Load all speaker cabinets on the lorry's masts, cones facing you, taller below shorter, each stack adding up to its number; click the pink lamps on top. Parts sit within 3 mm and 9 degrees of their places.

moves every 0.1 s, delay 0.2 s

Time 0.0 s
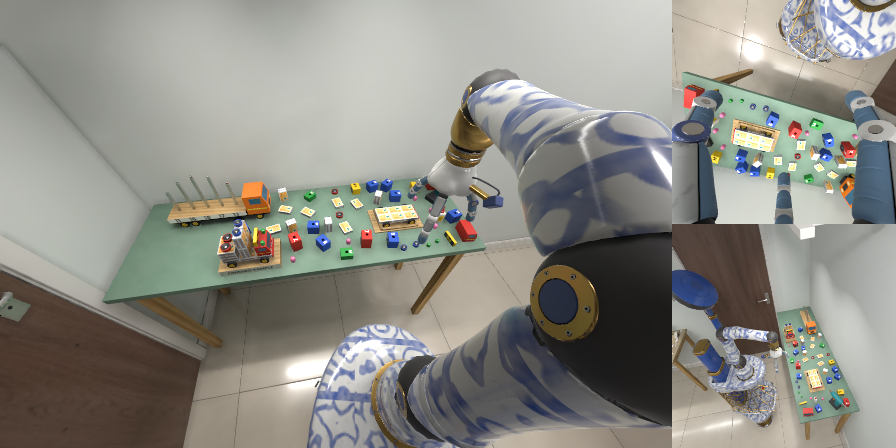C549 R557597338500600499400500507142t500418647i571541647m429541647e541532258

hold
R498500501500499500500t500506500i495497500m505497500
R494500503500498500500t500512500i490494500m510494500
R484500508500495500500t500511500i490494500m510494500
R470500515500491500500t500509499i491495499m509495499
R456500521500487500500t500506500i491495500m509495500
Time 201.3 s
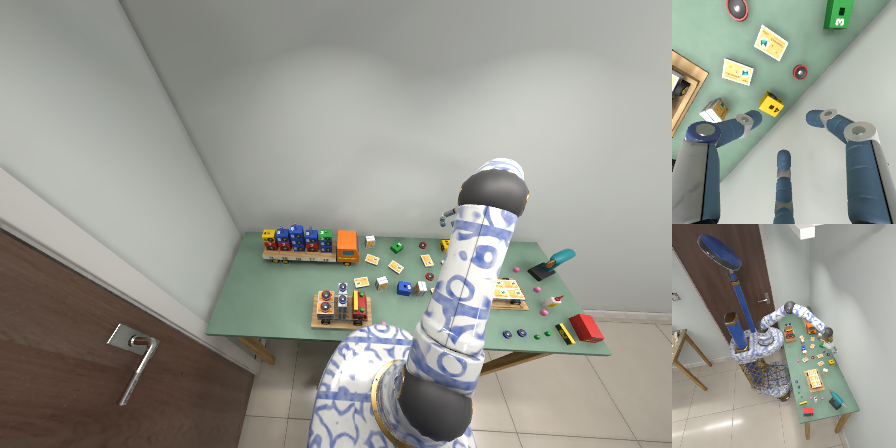C549 R613665384498598519492481598057t500463647i532518647m468518647e565567319

R501515501
R499506500
hold
hold
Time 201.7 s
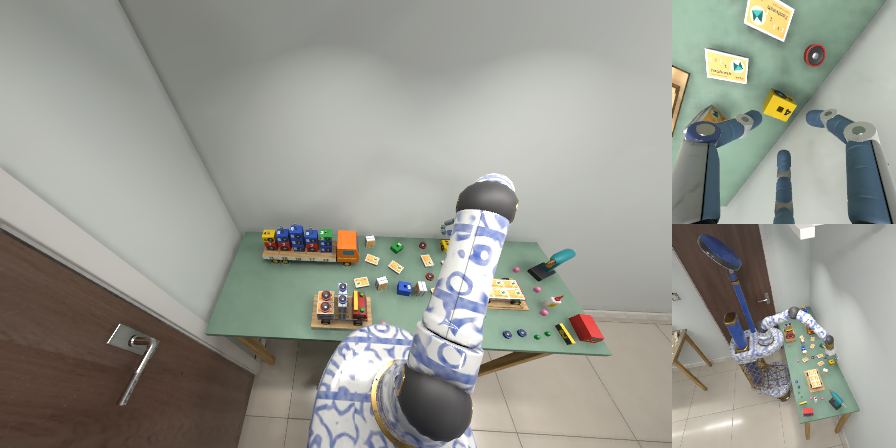C549 R618678385500598520500480598057t500463647i532518647m468518647e569575323

hold
hold
R499502501
R499506501
R499516502
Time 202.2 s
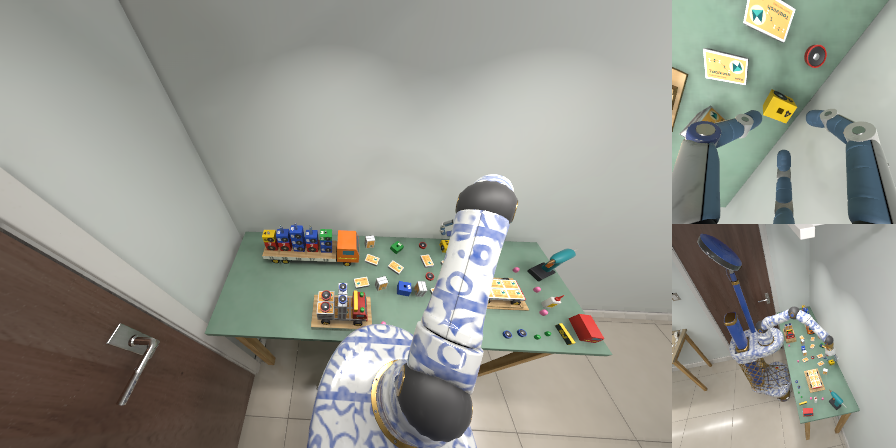C549 R617679385500598520500480598057t500463647i532518647m468518647e569575323

R500525503499500500500
R500530502
R500529501t500503500i497498500m502499500
R500520499t500509500i492496500m507496500
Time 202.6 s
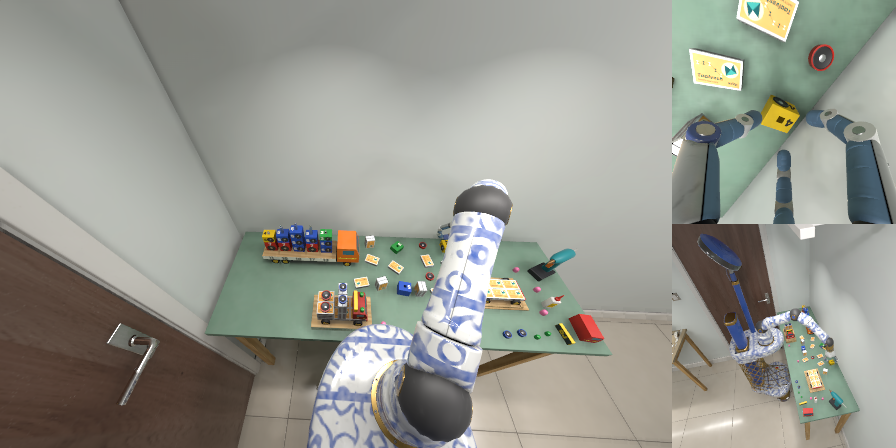C549 R617687386500598519500481598057t500463647i532518647m468518647e570579325

R500510499t500512500i489494500m510494500
R500504500t500508500i493496500m507496500
R500501500t500504499i494496498m506497498
Rt500507497i489494495m511494495
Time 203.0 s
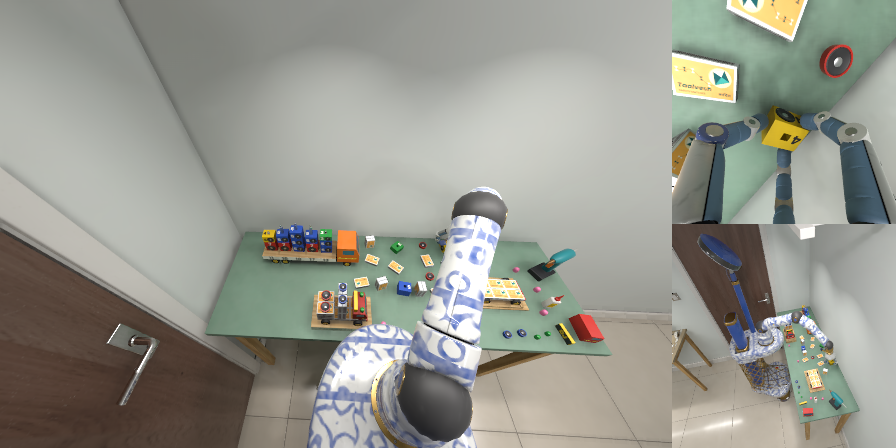C549 R617694386500598519500481598040t500473647i525514647m475514647e572584327

Rt500512495i483491492m517491492
hold
R501499499t500509496i484494493
R502498498t500506497i483495493m517494493
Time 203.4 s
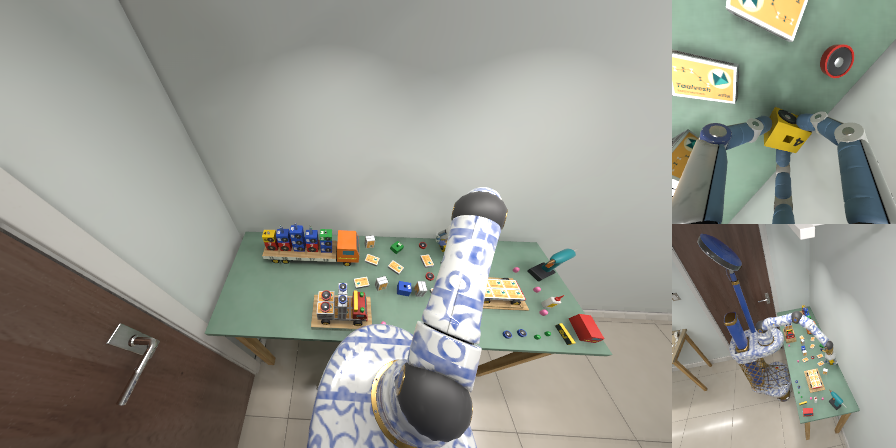C549 R617694386500598520500480598033t500478645i523511646m476512646e572584327

R505498494i483496493
R507499491
R510499488
R511499487i483496493
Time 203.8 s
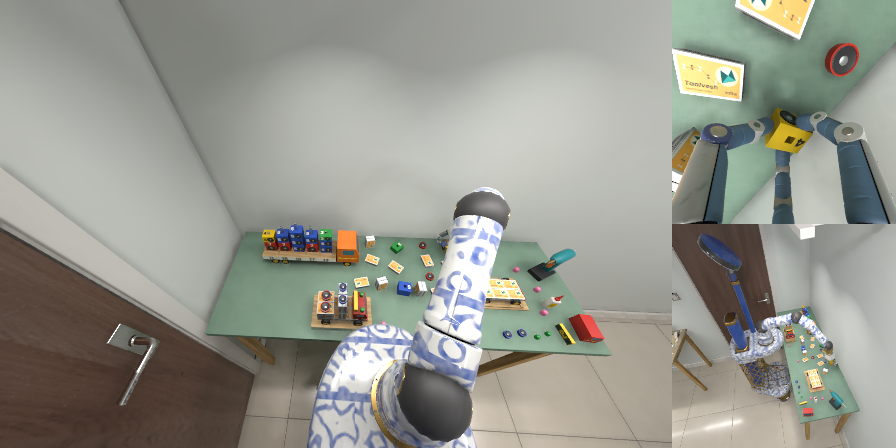C549 R619694385500598520500480598033t500478644i523511646m476512646e572584326

R511500487m518495493
R509500489i483497493
R507501493i482497493
R503501496t500504498i487496495m514496495
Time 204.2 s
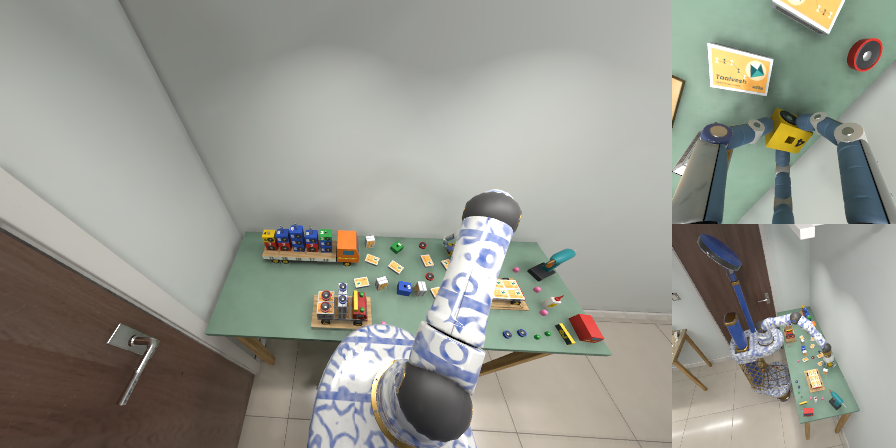C549 R623694379500598520500480598033t500479644i523511646m476512646e575582324

R501501499t500501500i495499499m505499499
Rt500499500i501500500m499500500
Rt500499500m499501500
Rt500498500i501501500m499501500
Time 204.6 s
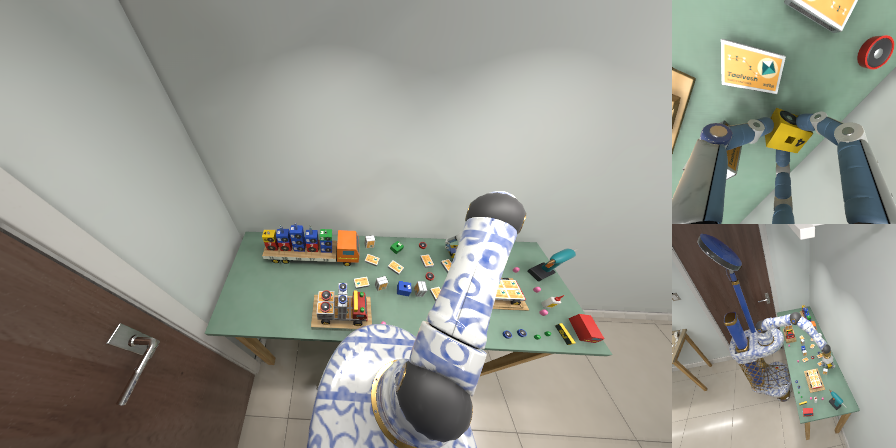C549 R624694378500598520500480598034t500478645i523511646m475512646e577582323

Rt500497500i502501500m499501500
Rt500493501i505504500m496503500
Rt500487501i509507500m491507500
Rt500487501i509507500m492506500
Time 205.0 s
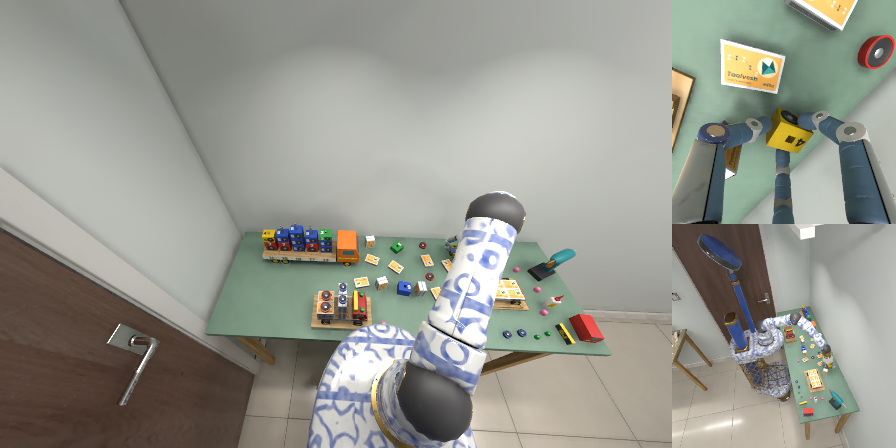C549 R624694378500598520500480598039t500475645i526512646m473513646e577582323

Rt500490501
hold
hold
hold
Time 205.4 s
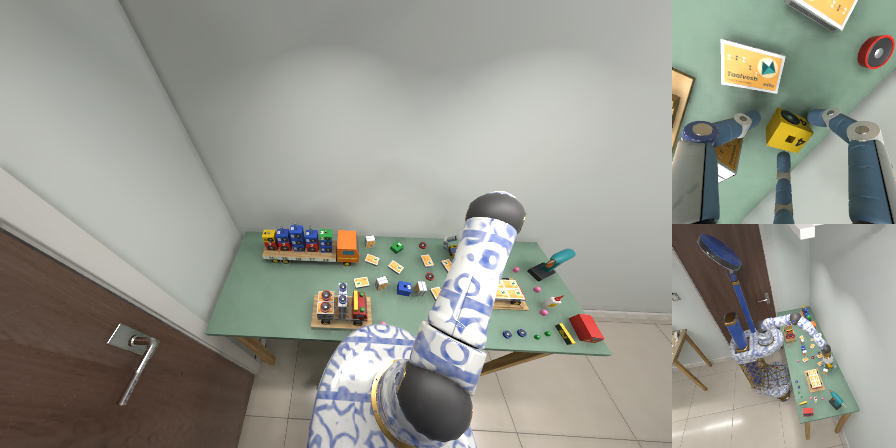C549 R624694378500598520500480598063t500461646i535519646m465520646e577582323

R500499499
R500498499
R500495500e496498501
R500492500
R500488500
R500487500
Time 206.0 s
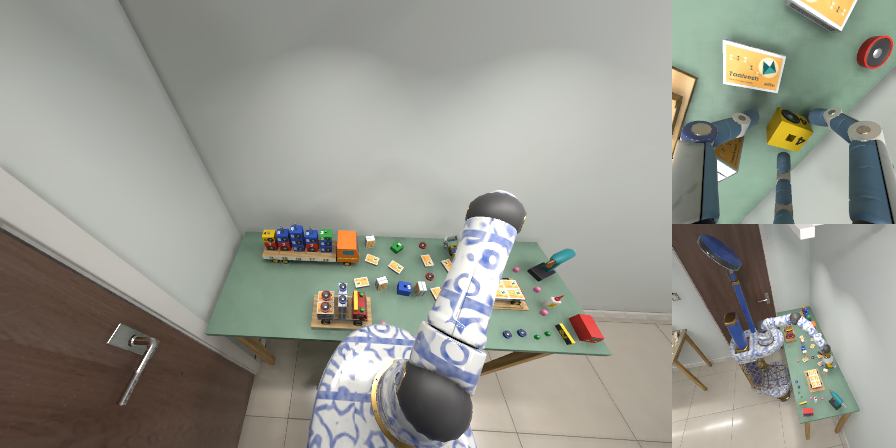C549 R624693378500598520500480598064t500460646i535520646m465520646e576581323

R500491500
hold
hold
hold
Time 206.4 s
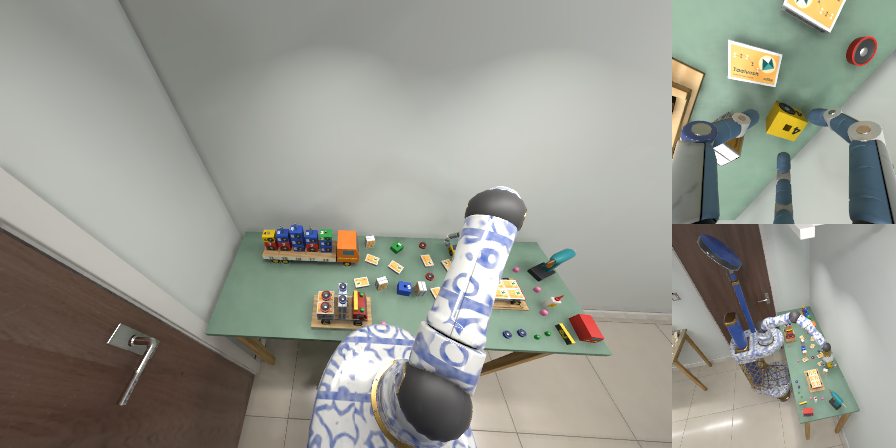C549 R624689378500598520500480598064t500460646i535520646m465520646e575579322

R500496500
R500490500
R499480498500498500500
R498474496499495500500t500502500i498499500m502499500
R495478492498487500500t500503500i496498500m504498500
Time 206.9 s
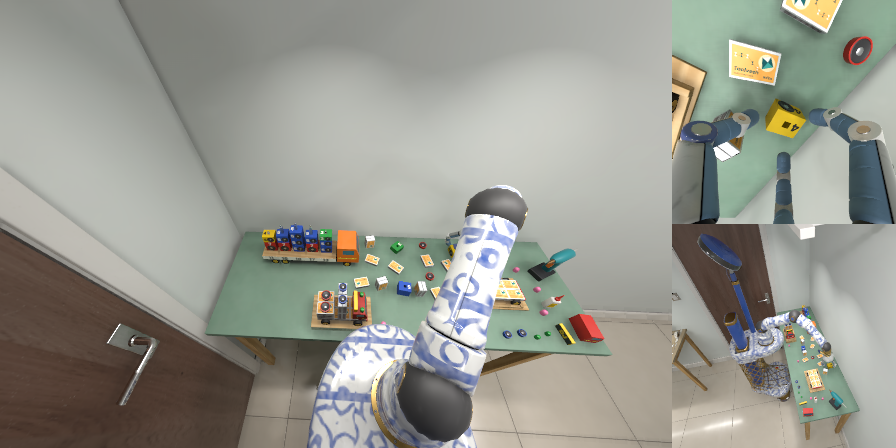C549 R624687378500598520500480598064t500460646i535520646m465520646e574578322

R491487488497479500500t500501500i498500500m502500500
R490495486496470499500t500504499i495498499m505498499
R491498487496465498500t500499500i501500500m499500500
R494500490495463498500t500499500
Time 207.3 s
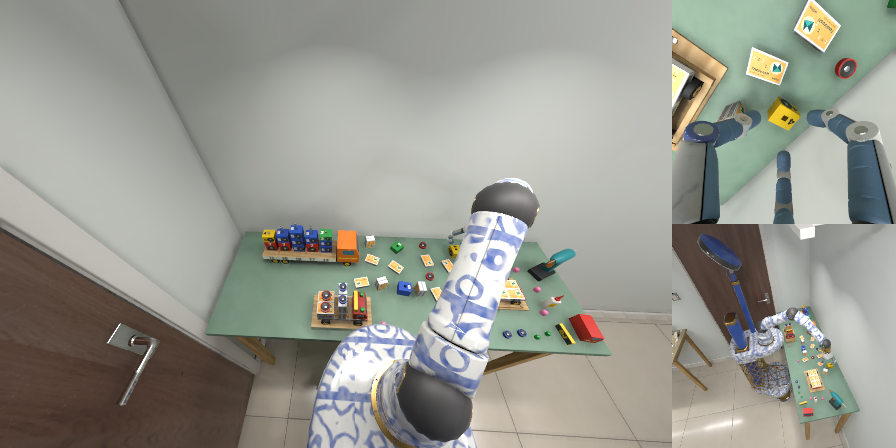C549 R622678375497598517482483597059t500462646i533519646m467519646e574571318

R496500494496463498500i502501501m498501501
R499500499496462497500e503506503
R502499504497462496500
R506500510497462496500
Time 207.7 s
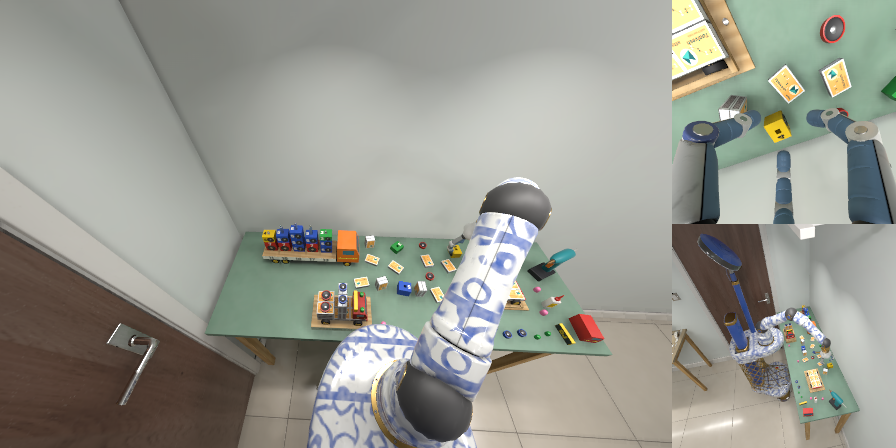C549 R619678370493599509435489575060t500462646i533519646m467519646e576570316

R509500514498464496500
R511500515499468496500
R510500515499473496500
R507500511500482497500
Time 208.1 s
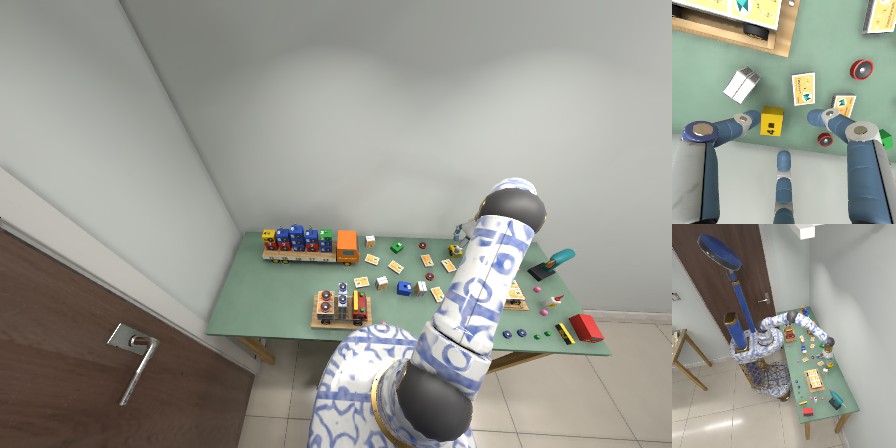C549 R621678374496600501404496529061t500462646i533519647m467519647e578576318

R504500506500491498500
R502499503501496499500
hold
hold
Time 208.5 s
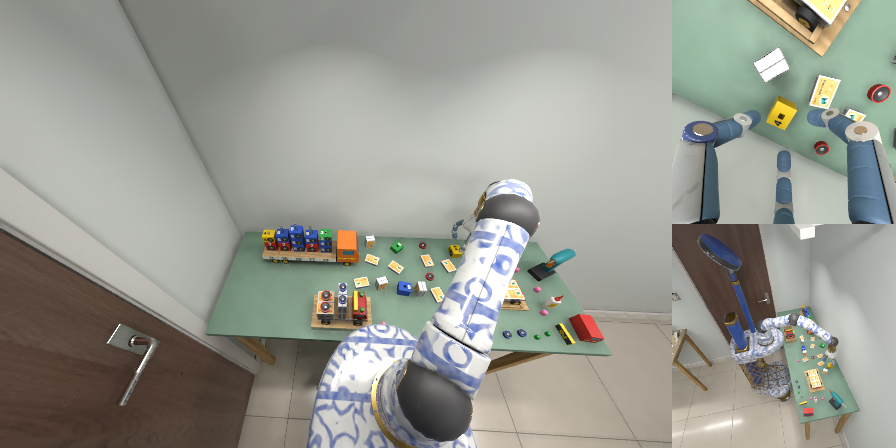C549 R625678378500600500400500501061t500462646i533519647m467519647e580580320

hold
hold
R500502500
R500504501
R500510503
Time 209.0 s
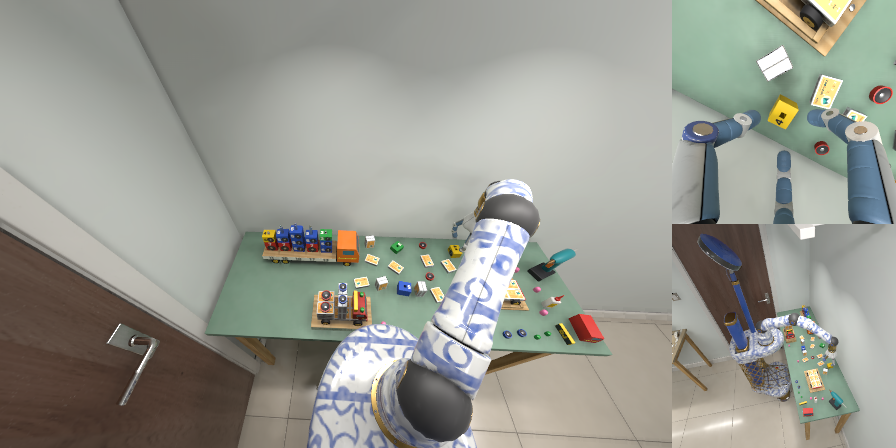C549 R625678378500600500400500500061t500462646i533519647m467519647e580580320

R501517504500499500500
R501522504
R501525502500499500500
R500523501
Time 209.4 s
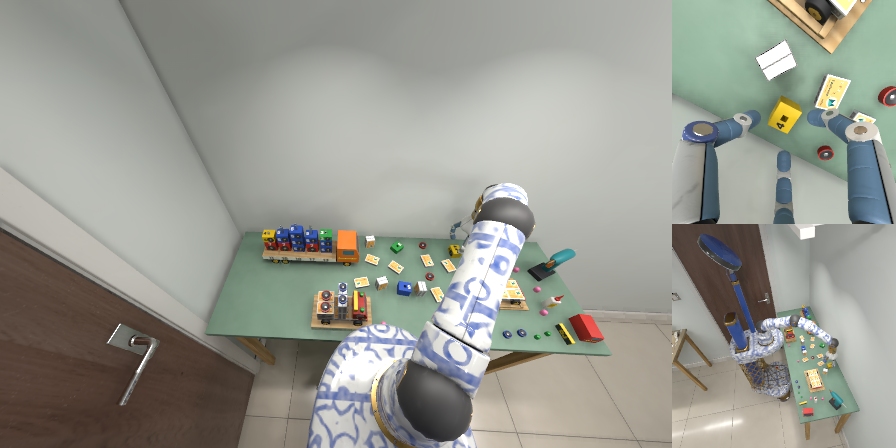C549 R625683380500600500400500499061t500462646i533519647m467519647e581583321

R500519501t500502501i497499500m503498500
R500513500t500507501i492496500m508496500
R500507500t500512500i489494500m511494500
Rt500513500i489494500m511494500
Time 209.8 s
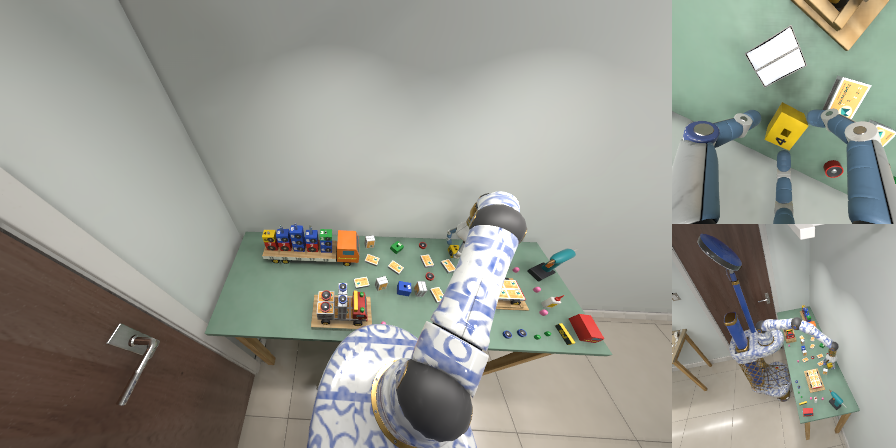C549 R625693380500600500400500498058t500463647i532519647m468518647e582590323

Rt500501499i497498499m503499499
Rt500501498i492497496m508497496
R501501499t500504496i486493493m514494493
Rt500508497i483492493m517492493
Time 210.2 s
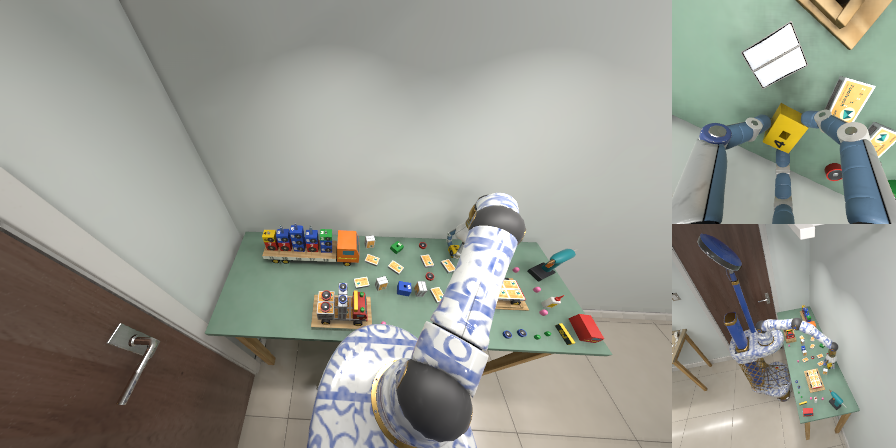C549 R625694380500600500400500498043t500474647i528515648m472514648e583591323

Rt500506498i484494494
R500499500
R500496500
R500490500
R499476500m516495494
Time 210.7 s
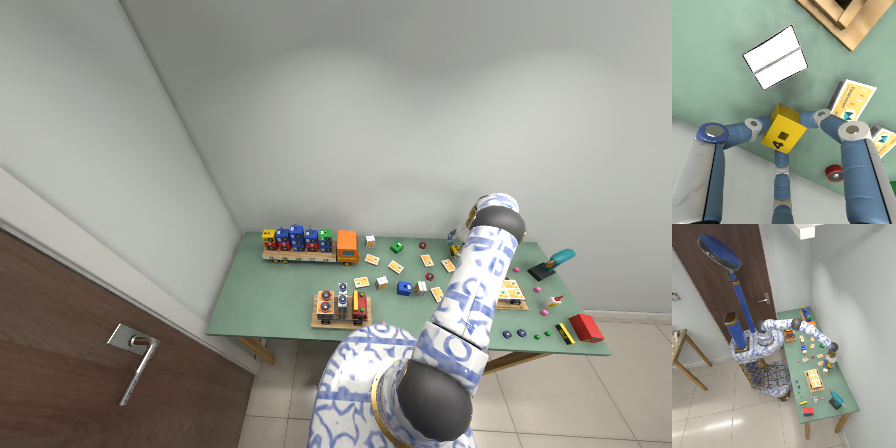C549 R625694380500600500400500498040t500475644i528512646m473512646e583591323

R498461500
R491449500500498500500i483495494e486468493
R480443500499495500500
R461441500499490500500
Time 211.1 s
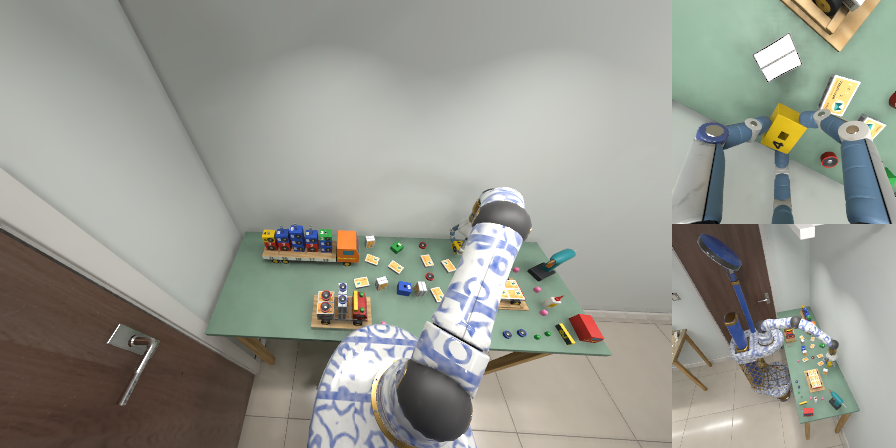C549 R625684380500600500400500498040t500475644i528512646m473512646e581585321

R446441499499486500500
R435440499500484500500
R430441499499483501500i483496494
R430447499499483501500
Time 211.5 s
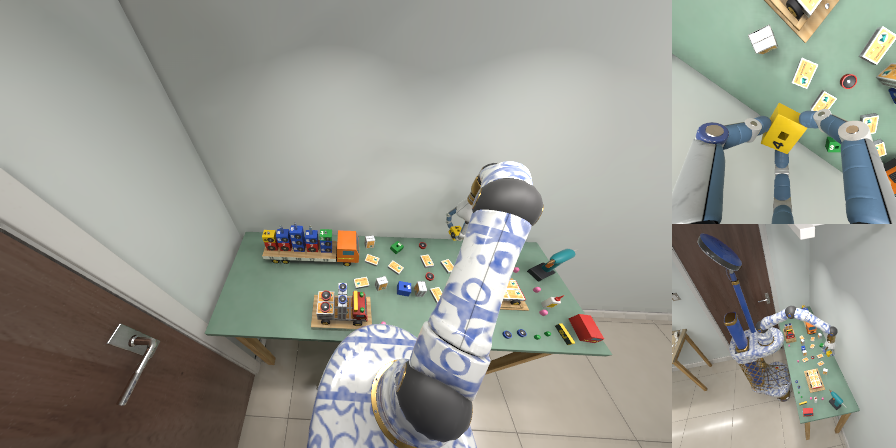C549 R610660380501600500401501485040t500475644i528512646m473512646e570566316

R430456500499483501500
R430471499499483501500
R430485499499483501500m517495494
R430495500499482500500
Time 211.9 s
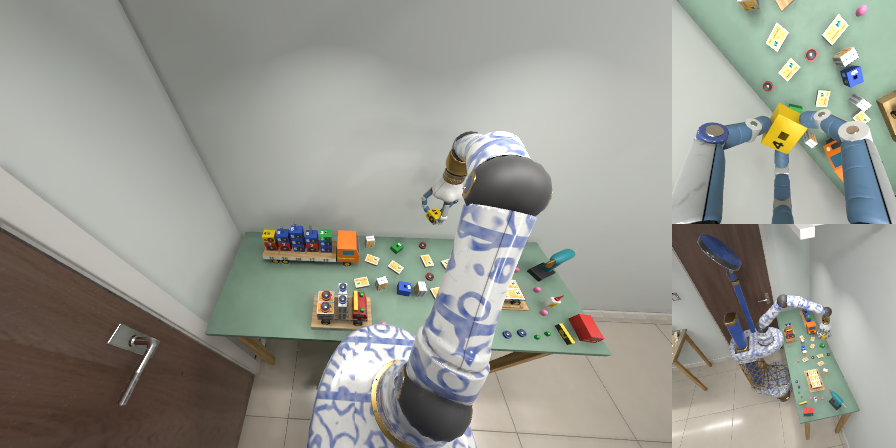C549 R581638380501600501408501462040t500475644i527512646m473512646e555551306

R430499500499482500500
R430500499500483501500
R431500499500483501500m517496494
R431499499500483501500e476501503
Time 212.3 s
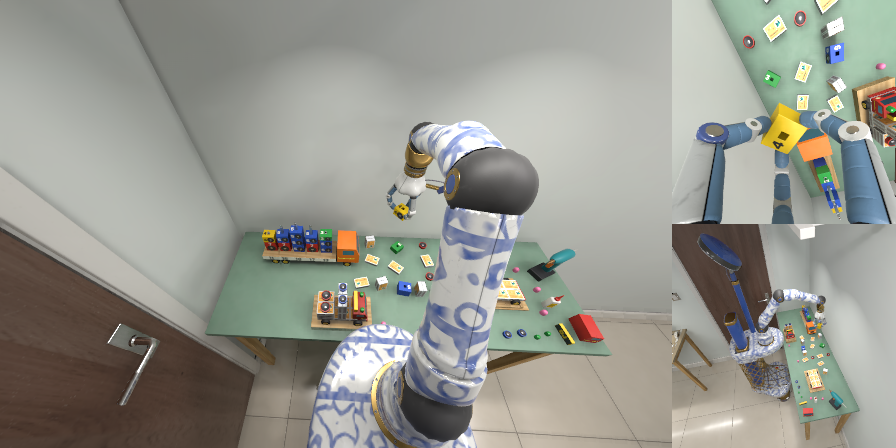C549 R552634380501600500420501439040t500475644i527512646m473512646e546547303

R431499500500483501500
R431500499500484500500
R432500499500483500500
R432500499500483501500
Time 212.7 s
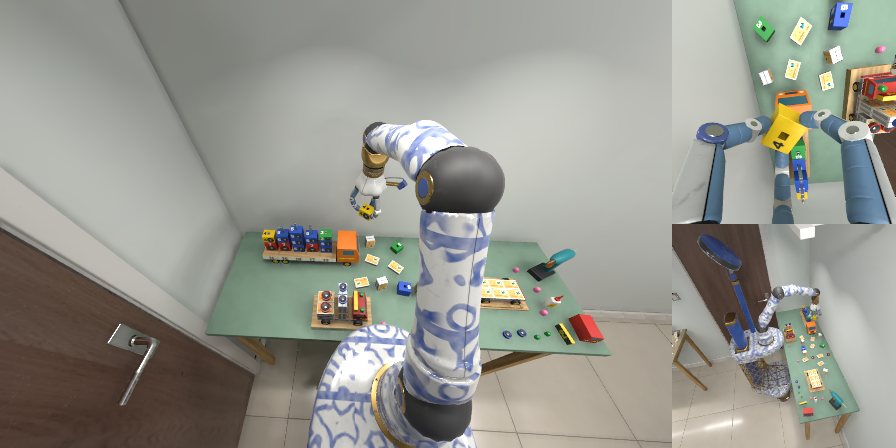C549 R523634380500600500438500422040t500475644i527512646m473512646e536547303

R432500499500483501500
R431500499500483501500
R431500500500483500500
R432500500500484500500
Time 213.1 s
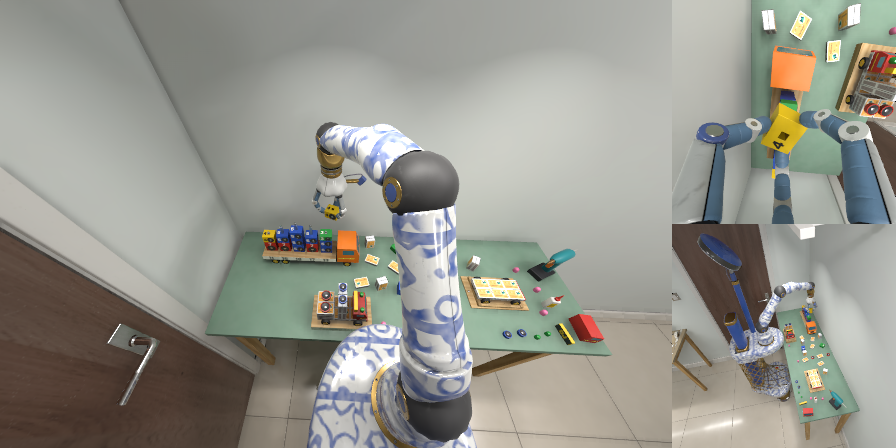C549 R497634380501600500456500410040t500475644i527512646m473512646e526551308

R434500499500484501500
R443501499501486501500
R454503499501489501500
R471512499500493501500
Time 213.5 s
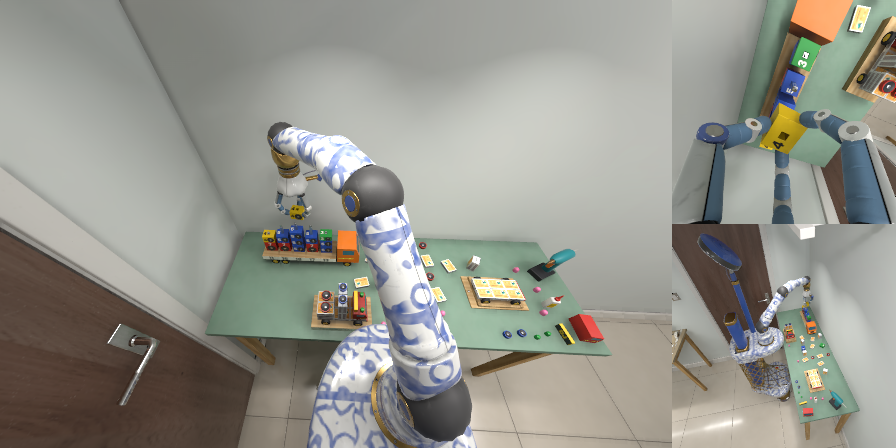C549 R464634380501600499483500401040t500475644i527512646m473512646e512562315

R487520500500497501500m517496494
R497520501
R500515500
hold
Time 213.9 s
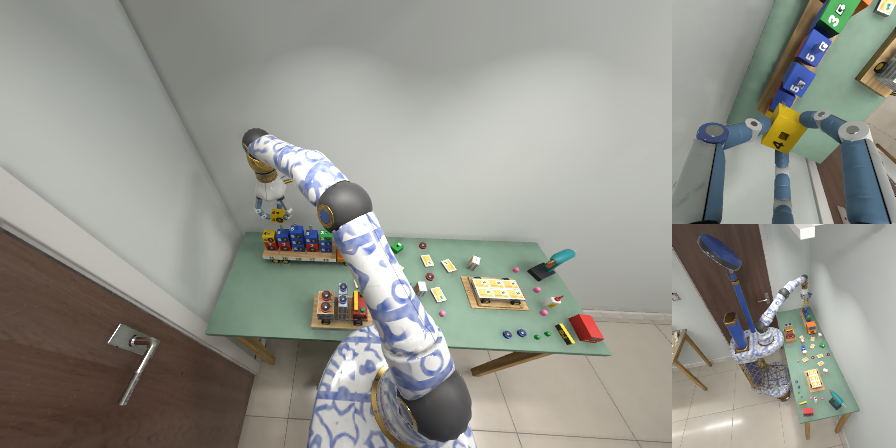C549 R451639380500600500494500400040t500475644i527512646m473512646e503571318

R501502500i482496494
hold
hold
hold
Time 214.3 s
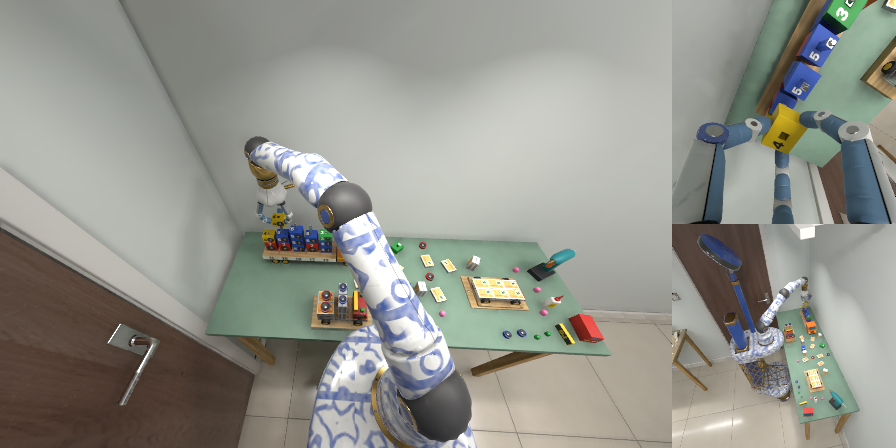C549 R451643380500600500494500400040t500475644i527513646m473512646e503572318

R500501500499499499500
R500503501497499499500
R499504501497500499500m517497494
R500505501
R500505500
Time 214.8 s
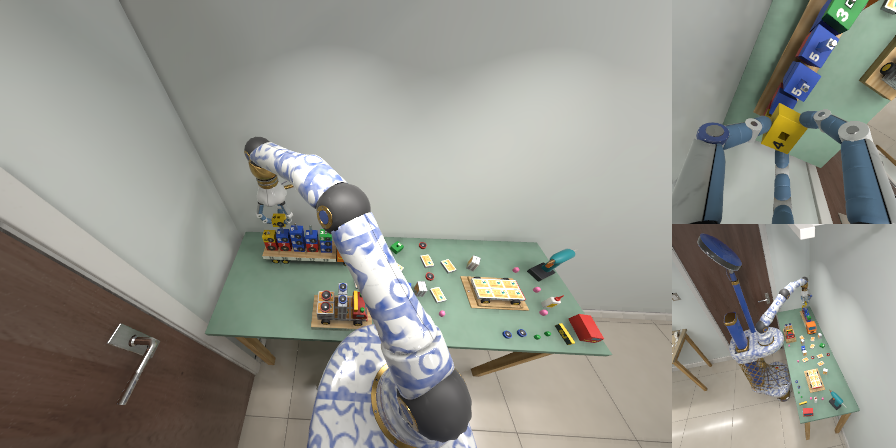C549 R451643380501600498495498400040t500475644i527513646m473512646e502573319

R501505500m518496494
R501505500i482496494
R500504500
R500505500i482497494
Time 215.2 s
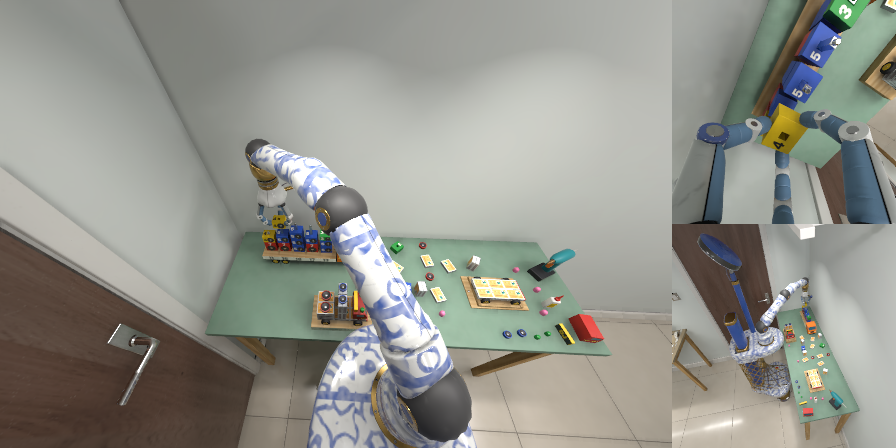C549 R451646380501600497495497400040t500476644i527513646m473513646e502575320

R500505500
R500505500
R500504500
R500503500
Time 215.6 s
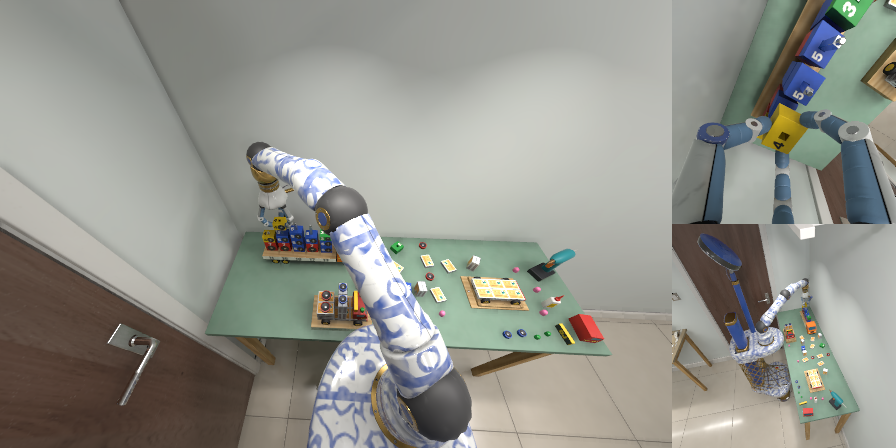C549 R451648380501600497495497400040t500476644i527513646m473513646e502576320

hold
Rm518497494
hold
hold
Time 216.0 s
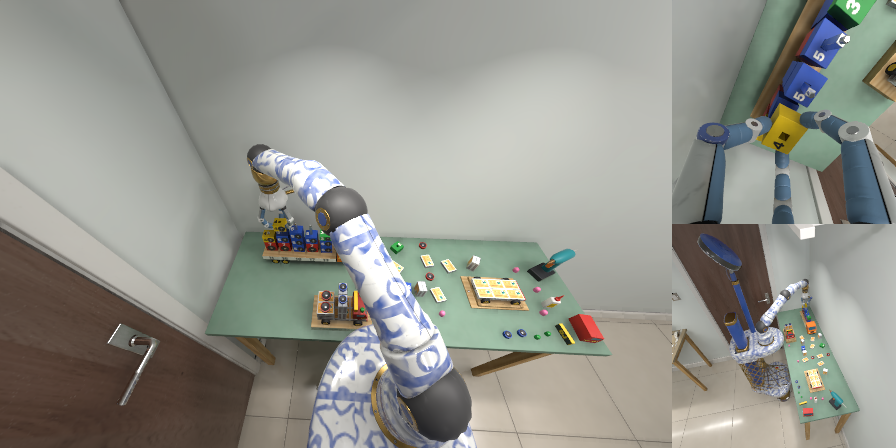C549 R450649380501600497494497400040t500476644i527513646m473513646e502576320

R501503500
R501507499t500503499i487496496m513496496
R500509500t500501500i495499499m505499499
R500508500t500499500i501500500m500501500
R500505500t500499500i501501500m499501500
